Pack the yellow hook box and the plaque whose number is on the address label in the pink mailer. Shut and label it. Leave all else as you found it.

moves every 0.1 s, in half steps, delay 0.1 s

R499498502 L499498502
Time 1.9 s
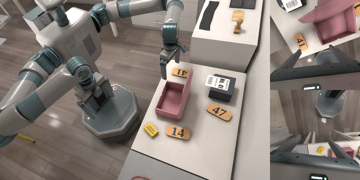C554 R427681362500600500560500580128e356627317 L513706426500600500440500420128e523650510

R499494502 L499494502
R498486501e504490499 L499486502e499490496
R498472501e502474499 L498472501e499474496
R498456501e502460499 L498456501e499458496
R499442502e502450501 L498442501e499450496
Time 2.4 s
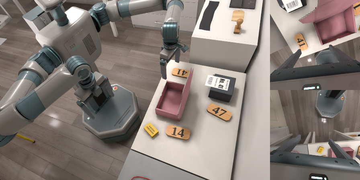C554 R427680362500600500560500580128e356625317 L513704426500600500440500420128e523648510

R499438502e504448501 L499436502e499448496
R499436502e504446501 L499436502e499446496
R499440502e504448501 L499440502e499446496
R499448502e504452499 L498448501e499452496
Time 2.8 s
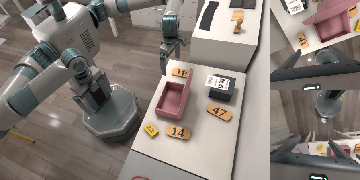C554 R427670362500600500560500580128e356617317 L513694426500600500440500420128e523639509

R499448502e504452499 L498448501e501452496
R499448502e504450499 L498446501e501450496
R499444502e504448499 L499444502e499446498
R499444502e502446499 L499444502e499446498
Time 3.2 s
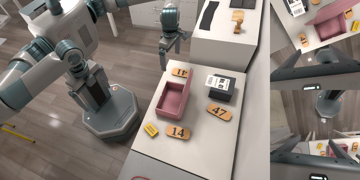C554 R427662362500600500560500580128e356608317 L513686426500600500440500420128e523631509

R499444502e502448499 L499444502e499448498
R498446501e502450499 L499446502e499450496
R498448501e504452499 L499448502e501452496
R498444501e504448499 L498444501e501448496
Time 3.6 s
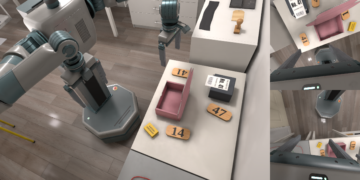C554 R427653362500600500560500580128e356599317 L513677426500600500440500420128e523622509

R499444502e504446499 L498444501e501446496
R499448502e504446499 L499446502e499446498
R499458502e504454499 L499458502e501456498
R499472502 L499474502e500470500
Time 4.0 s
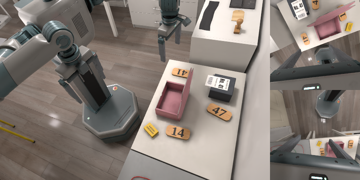C554 R427644362500600500560500580128e356591317 L513668426500600500440500420128e523613509

Re504486499 Le501486496
R498494501
hold
hold
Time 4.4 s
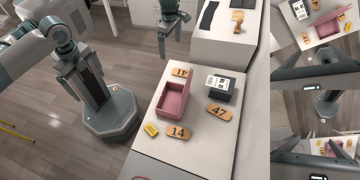C554 R427641362500600500560500580128e356587317 L513666426500600500440500420128e523609510

hold
B501499502
B508492511
B519481526
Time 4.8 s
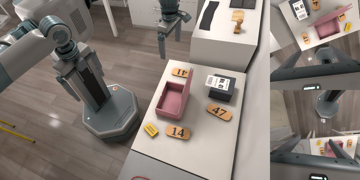C554 R428641362500600500560500580128e357587317 L514665426500600500440500420128e523609510

B530472540
B537466548
L500500492 B539464551
B536466548
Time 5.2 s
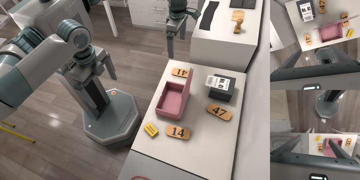C554 R446642352500600500550500587128e377587301 L523666426500600500451500413128e522610511

B529473539
B519483526
B507494511
hold
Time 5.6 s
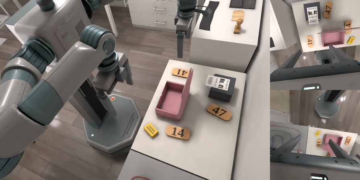C554 R461642345500600501541500591128e401586286 L530666427500600501459500409128e520609512

hold
hold
hold
hold
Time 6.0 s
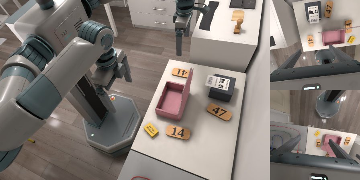C554 R460641347500600500540500591128e402587287 L529665429500600500460500408128e520609513

hold
hold
hold
hold
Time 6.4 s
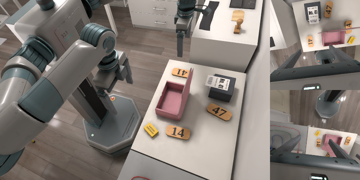C554 R461641346500600500541500591128e402587286 L530665428500600500460500408128e520609512

hold
hold
R504524501500504500460 L500522506500500500460
R509550504500508500460 L499548513500500500460
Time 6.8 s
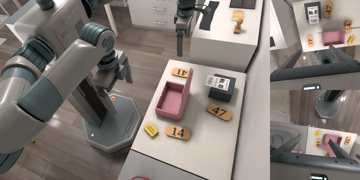C554 R461641346500600500541500591128e402587286 L530665428500600500460500408128e520609512

R516584506500514500460 L501582520500500500460
R522608507500518500481e526552495 L502606524500500500480
R524622506500520500500e531560498 L503620528
R526628506500520500500e531564498 L501626529
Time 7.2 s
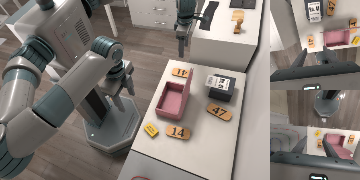C554 R464655347499600500548500588069e405592286 L530679431500600500460500408072e520615515

R527630508499522498500e533566502 L502626531
R527632508499522498500e534568504 L502628531
R527632508499522498500e532570504 L501628529
R526632506499522498500e533572508 L504628530
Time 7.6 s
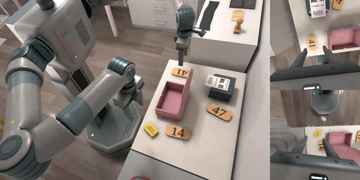C554 R468674348499600500557500582069e410602286 L531697435500600500460500408072e518626519

R526632506499522498500 L503626528
R526630506499520498500 L503622526
R526630506499520498500 L499604521499502498500
R526630506499520498500 L499580513e492536500
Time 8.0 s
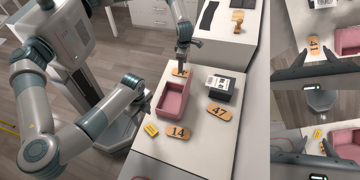C554 R473698349499600500567500574069e415614287 L532720440499600500460500408072e516636522

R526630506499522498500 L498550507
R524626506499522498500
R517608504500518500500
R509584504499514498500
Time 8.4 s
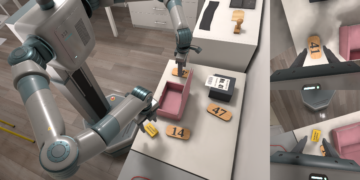C554 R478719349499600500576501565069e420627291 L532729441500600500459500409072e515641522

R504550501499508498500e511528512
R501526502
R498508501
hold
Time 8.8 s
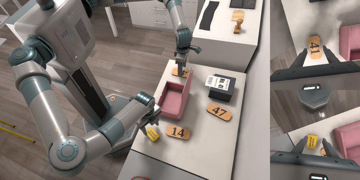C554 R479728350500600500579500562069e422633293 L532729441500600500459500409072e515641522

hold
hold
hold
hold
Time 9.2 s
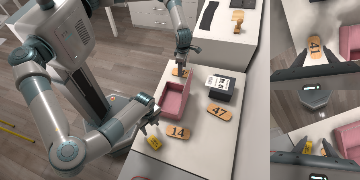C554 R479728350500600500579500562069e422633293 L532729441500600500459500409072e515641522

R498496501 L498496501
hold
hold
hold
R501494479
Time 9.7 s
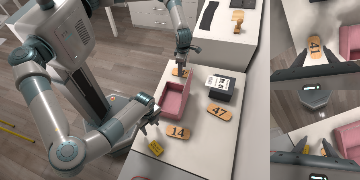C554 R479728350500600500579500562069e422633292 L532728441500600500459500409072e515641522

R505490457
R510484427500498500500 L498498501498500501500
R515482407
R518480394500496500500
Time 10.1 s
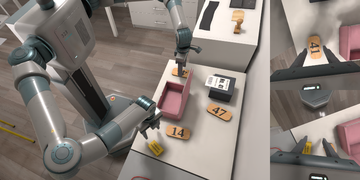C554 R480726342500600500578500562069e419632291 L532728441500600500459500409072e515641523

R516484395500496500500
R512502420500496500500
R506520451
R503522479
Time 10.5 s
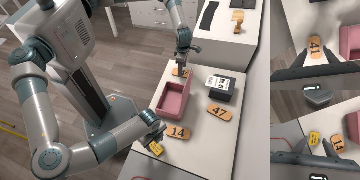C554 R483725327500600500577500564069e413629287 L532728441500600499459499409072e515641523

R500514492
hold
hold
hold
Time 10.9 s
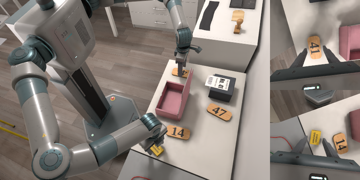C554 R483728325500600500577500564069e412631287 L532728441500600499459499409072e515641523

R498512501499502498500 L499512502
R498524501 L499524502502498499500
R498532501499504498500 L499532502
R498530501 L498530501
R498520499
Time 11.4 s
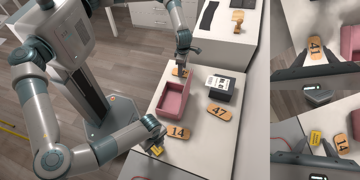C554 R483731325500600500577500563069e412633287 L532731442500600500460500408072e515643522

R498508501500500500500
hold
L499500502
hold
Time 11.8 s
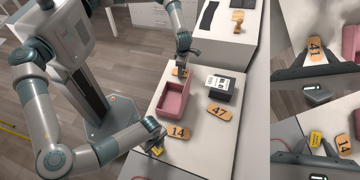C554 R483733325500600500578500563069e413634288 L532734441500600500460500408072e514644522

hold
hold
R498498501500500500473 L498498501500500500479
hold
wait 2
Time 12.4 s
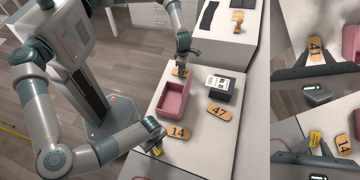C554 R483733325500600500578500563044e413634288 L532734442500600500460500408057e514644522

R498494501 L498494501
R498474501500504500500e501482498 L498472501500504500494
R498448501500510500500 L498446501500508500500
R498436501500522500500 L498426501500520500500
R498434501500534500500 L496416501500532500500
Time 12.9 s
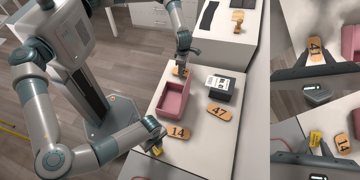C554 R483730325500600500579500561044e412632287 L532731442500600500458500409057e515643522

R499442502500544500500 L498416499500540500500e510452499
R498446501500548500500 L496422493500544500500
R499450502500550500500 L492434486500546500500
R499450502500550500500 L487446474500548500500
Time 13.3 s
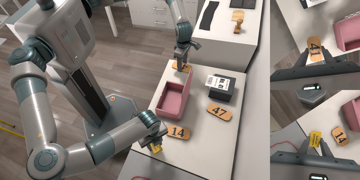C554 R483722325500600500589500546044e411628286 L532720441500600500444500417057e516635523

R497454505500548500500 L482462461500548500500
R498458509500548500500 L476474448500548500500
R500462515500548500500 L471486437500548500500
R500466523500550500500 L470492431500548500500
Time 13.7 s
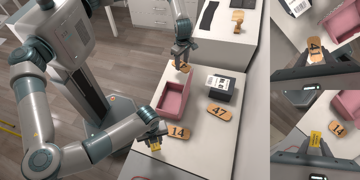C554 R483713326500600500599500517044e410625285 L529711436500600500422500437057e518632519

R499470529500550500500e518484508 L469496428500548500500
R501476535500550500500e521488509 L467496428500546500500e512498427
R500478541500548500500 L467496428498546501500e510496427
R501482545500548500500 L467496428498548501500
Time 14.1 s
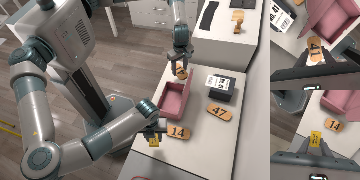C554 R483709329500600500600500492044e412622286 L525711426500600500410500457057e520632508

R501484543500544500500 L467498428498548501500
R501488535500536500500 L467500428500548500500
R500492523500524500500 L466498426499548498500
L466498426499548498500
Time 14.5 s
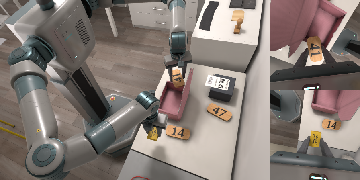C554 R484706336500600500594500465044e415622288 L520710412500600500401500486057e521632497

L466498426498546499500
L466498426498546501500
L467498428498546501500
L468500432500548500500
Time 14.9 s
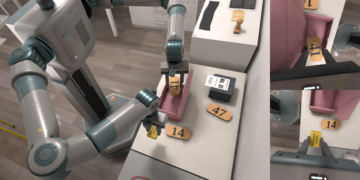C554 R484706337500600500591500460044e416622288 L515710400500600500401500513057e521632485

L476510448500542500500e491504440
R499496502 L483518467500536500500e493504456
L492516484
L495510495498512499500
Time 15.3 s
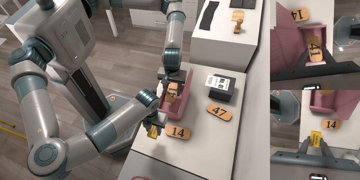C554 R484706337500600500591500460044e416622288 L511712391500600500407500536057e519632475

L498502501
hold
R499498502
hold
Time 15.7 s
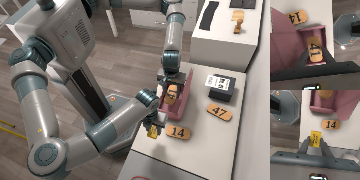C554 R484706337500600500592500460044e416622288 L510713390500600499409500541057e519633474

hold
hold
R499498504 L499498504
hold
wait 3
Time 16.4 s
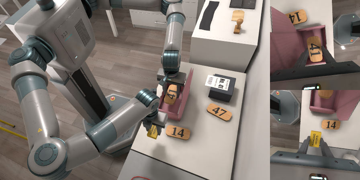C554 R484706337500600500591500460044e416622288 L510713390500600499409500541057e519633474

R499498502 L497518503502500501500
L497540503
L496564501
L497574503
L499574502
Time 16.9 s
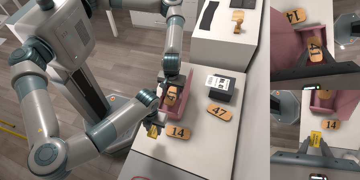C554 R484706337500600500591500460044e416622288 L510719390499600501409499541057e518636473

L497568503
L499554502
L496540501
L499524502
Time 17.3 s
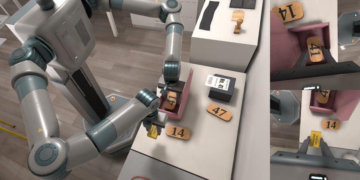C554 R484706337500600500592500460044e416622288 L510730390499600501409499541057e517643472

L499512502
hold
hold
L499498502500502500514
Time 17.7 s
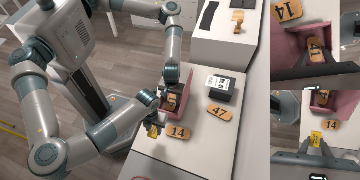C554 R484706337500600500591500460044e416622288 L510733390500600501409499541057e516645472

hold
hold
hold
L499494502
L499472502
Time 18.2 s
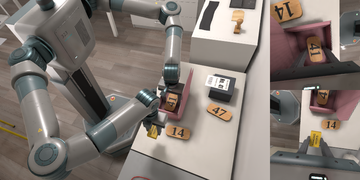C554 R484706337500600500591500460044e416622288 L510733390500600501409499542071e516645472

L499446502
L501412504e514444505
R500498508 L503390512
R511500528 L514380531
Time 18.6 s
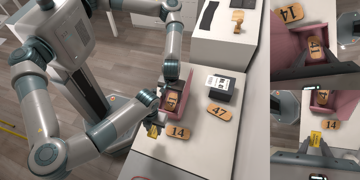C554 R484706337500600500591500460044e416622288 L510724390500600500409500542071e517641473

R525502558 L525386558
R541504588 L538402581
R554504614500502500500 L546416598
R562506629e604510576 L550424605
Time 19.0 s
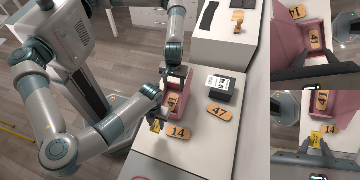C554 R488707346500600500591500460044e422623292 L514707399500600500409500542071e521630481

R564506634 L550426607
R564508634 L548428607
R562508635 L549430609
R561508633 L548430607e491458600
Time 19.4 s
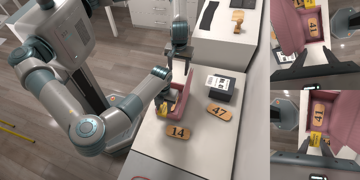C554 R497708365500600500591500459044e440625305 L522697414500600500409500542071e522623498

R560508629 L550430607
R547516603 L550430605
R534522574 L547432601
R517520541 L539442587
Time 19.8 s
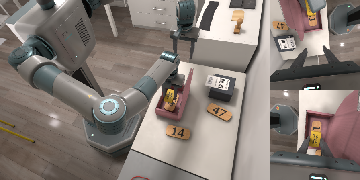C554 R508710387499600500591500459044e454627321 L531684433500600500409500542071e520616515

L530452567
L517470541
hold
hold
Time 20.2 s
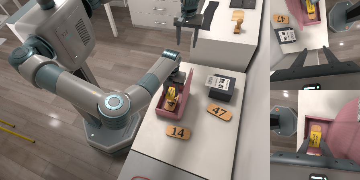C554 R510713390500600500591500459044e456630326 L536678444499600500409499542071e517613526

hold
hold
R498498499
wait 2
R497498495 L495496495
hold
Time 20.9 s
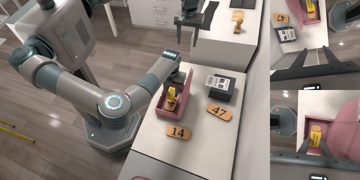C554 R510713390500600500591500459044e456630326 L537677444499600501409499542071e516612526

hold
hold
hold
R498522499
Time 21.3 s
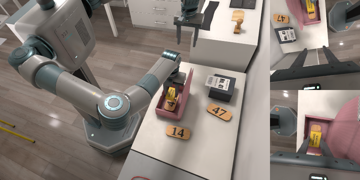C554 R510713390500600500591500459044e456630326 L536677444499600501409499542071e517612526

R496548499502498499500
R496572499
R496578499
R498568499
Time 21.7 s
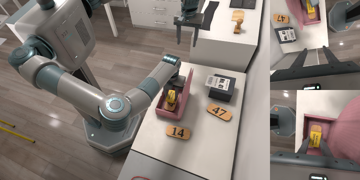C554 R510721390500600501591500460044e456633326 L536677444499600501409499542071e517612526

R496552501
R498532501
hold
hold
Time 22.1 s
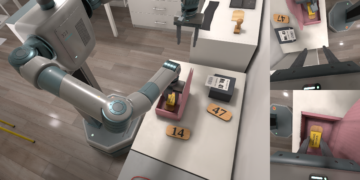C554 R510729390500600501592500460044e455639327 L536677444499600501409499542071e517612526

hold
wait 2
R498500499500500500514 L498498499500500500460
L498498499500500500460
L498498499500500500479
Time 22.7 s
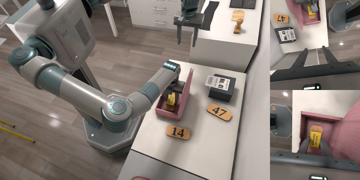C554 R510729390500600500591500460044e455640328 L536677444499600501409499542051e517612526

hold
R498482501
R496456501e505470497
R495422495
